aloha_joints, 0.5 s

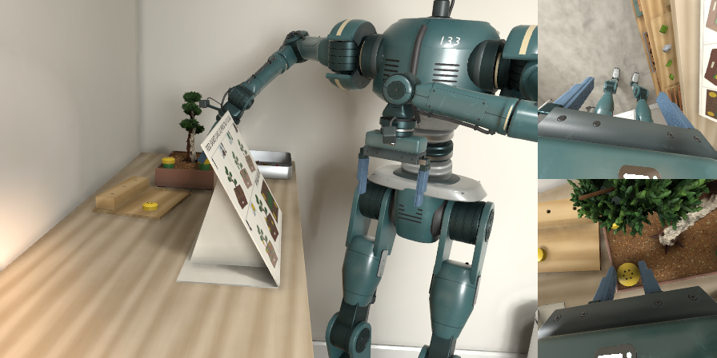R joints 85 127 -118 124 40 -49 76, 198 -591 953, 28 -42 -87, -83 -55 -1, 39. L joints 72 27 -80 116 -104 98 -94, 361 58 1019, 0 0 -100, 0 -100 0, 110. Torso joints 497. Base. Camera 1340 447 1317, -79 -55 -26, -58 81 5
[1.260, 0.478, -1.397, 2.025, -1.807, 1.714, -1.636, 1.00, 1.478, 2.218, -2.057, 2.164, 0.700, -0.858, 1.329, 0.35, 0.497, 0.000, 0.000, 0.000]

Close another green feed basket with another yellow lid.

[1.261, 0.478, -1.397, 2.025, -1.807, 1.714, -1.636, 1.00, 1.486, 2.208, -2.081, 2.152, 0.680, -0.845, 1.343, 0.49, 0.497, 0.000, 0.000, 0.000]
